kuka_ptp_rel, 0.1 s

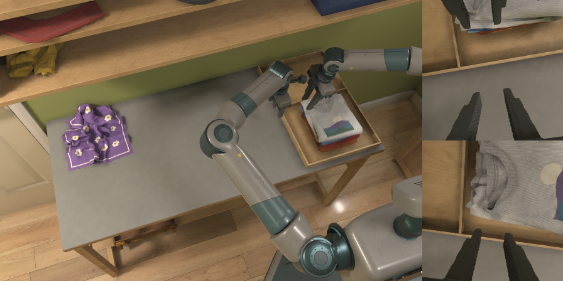R joints 116 19 -115 88 -64 69 -29, 658 -49 954, 6 12 -99, -100 2 -5, 37. L joints 109 26 -103 90 108 -76 -30, 659 81 954, 5 -15 -99, -100 1 -5, 37. Torso joints 595. Base. Camera -59 577 2191, 47 -14 -87, -30 -95 -1

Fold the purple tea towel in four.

SET_base({forward 0.0, left 26.6, turn_left 0.08})
